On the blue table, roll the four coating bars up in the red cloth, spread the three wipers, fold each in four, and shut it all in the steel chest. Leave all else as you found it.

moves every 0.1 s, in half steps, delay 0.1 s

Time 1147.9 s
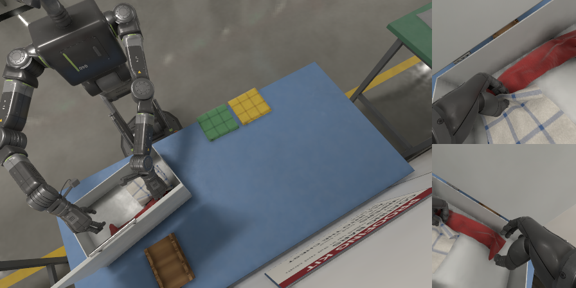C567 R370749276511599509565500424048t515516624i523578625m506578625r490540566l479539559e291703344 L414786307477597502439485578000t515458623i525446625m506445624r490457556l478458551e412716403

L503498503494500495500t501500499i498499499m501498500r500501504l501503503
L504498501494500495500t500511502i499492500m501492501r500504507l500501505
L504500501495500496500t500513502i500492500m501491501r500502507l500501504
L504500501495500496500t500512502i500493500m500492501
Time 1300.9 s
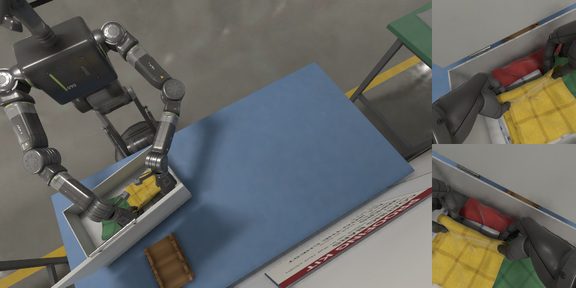C567 R398780287499590544560536428002t515538624i524555625m507555624r490543557l478541552e318717327 L422780312457590508440464571004t515463623i523445625m506444624r490458557l478459552e444721404

R501494496486500488500t500491501i500509500m500508501r500498507l500499504 L505496494486500488500t500510501i500490500m500490501r500501504l500502507
R502496494488500490500t500486501i500512500m500512501 L504496493488500490500t500514501i500488500m500488500
R504498493489500491500t500485500i500514500m500514500r500500502l500500502 L507496492488500490500t500514500i500486500m500486500r500500502l500500503
R504498493489500491500r500500502 L507498492489500488500m500491500
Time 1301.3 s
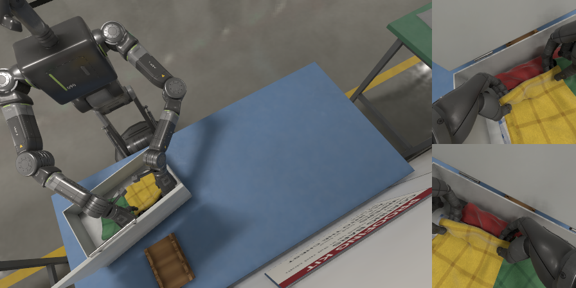C567 R399779286506593535562524426024t515528625i523566625m507567625r490540565l478539557e312718326 L424779310464593500437476574029t515475624i523431625m506431625r490459562l478461559e445721406

R505498494489500491500l500500502 L507498492491500489500r500500502
R502498494488500490500l501500501 L507498492491500489500r500500502l501500500e501496498
R502498494488500490500 L507496492488500490500
R501498496489500491500l501499501 L507496495488500490500r500501501
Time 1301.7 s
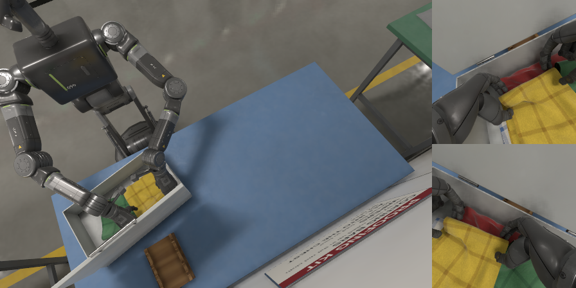C567 R400779283512595527564514424038t515521624i523573625m507573625r490540566l479540559e309720326 L426780308471596494436486576042t515481624i524424625m506425625r490459565l479461560e445721406

R502496494489500491500 L504498495489500491500
R501498496489500491500 L504498495489500491500r500501501
R501498498 L503498497
R499498502497500497500
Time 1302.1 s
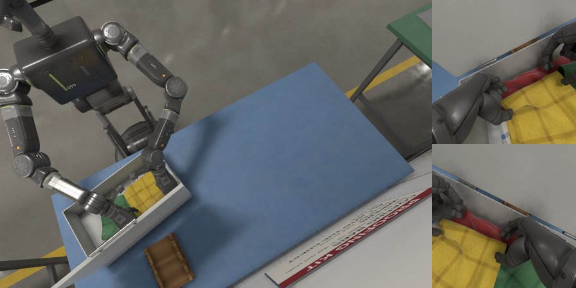C567 R401779282518596521564504423038t515520624i523573625m507573625r490540566l479539560e306722326 L427779306478597486436496576042t515481624i524424625m506425625r490460566l479461560e445722408

hold
hold
L499496502
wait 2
L497496500
hold
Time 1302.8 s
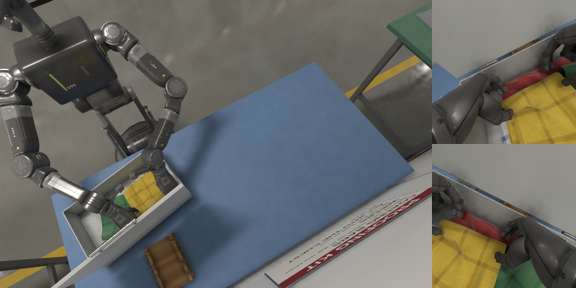C567 R401779282519596520564503423038t515520624i523573625m507573625r490540566l479539560e306722326 L427779306478597486435496576042t515481624i524424625m506425625r490460566l479461560e445722407

L499496502
hold
hold
R497478503495500496500 L497476503495500496500
R496456505492500493500 L496456505492500493500
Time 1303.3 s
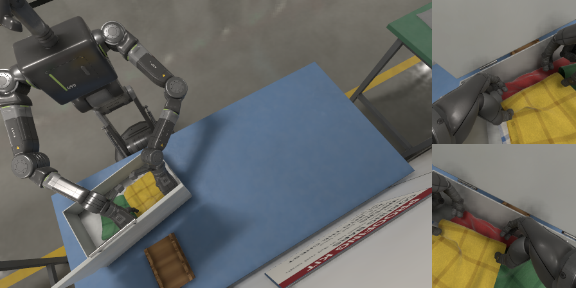C567 R401778282519596519564502423038t515520624i523573625m507573625r490540566l479539560e305722325 L427778306479597485435497576042t515481624i524424625m506425625r490460566l479461560e446722408

R490444505491500492500 L495442509491500492500
R489442506491500492500t500498500i500502500m500502500e468482488 L494444516491500492500
R485440508491500495500e471476485 L491440526491500492500
R482434508493500499500 L489438538491500492500
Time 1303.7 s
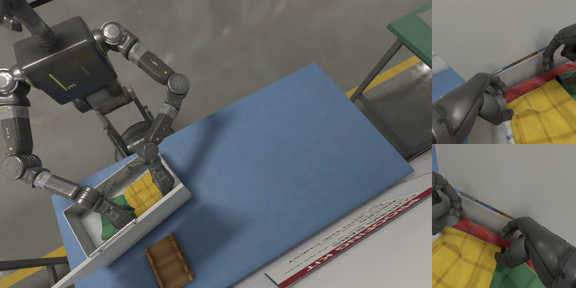C567 R399767282524596513564494424041t515519624i523575625m507575625r490540566l479539560e297718323 L426766308484596479435506576042t515481624i524424625m506425625r490460566l479461560e450719411

R478432510493500502500 L485436548492500491500e529478530
R477428512493500502500 L484434552492500491500e526476528
R478428510493500502500 L484434552494500492500e525476527
R478430507493500502500t500498500i500502500m500502500 L485438554494500492500
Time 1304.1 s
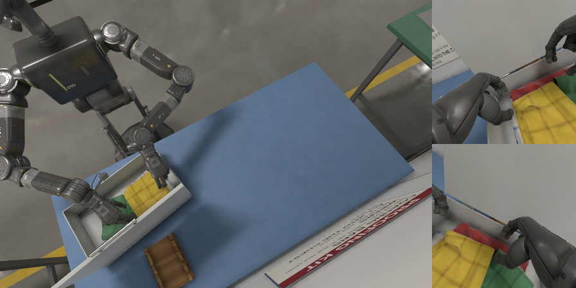C567 R395753284523597507564491424042t515519624i523575625m507575625r490540566l479539560e291712320 L424753318490596473436515575042t515482624i524424625m506425625r490460566l479461560e455714417

R482430506492500501500 L493442554495500493500
R487428502492500501500 L500444552495500493500
R490428499490502502500 L505446552497500492500
R493430499490502502500 L507450553497500492500
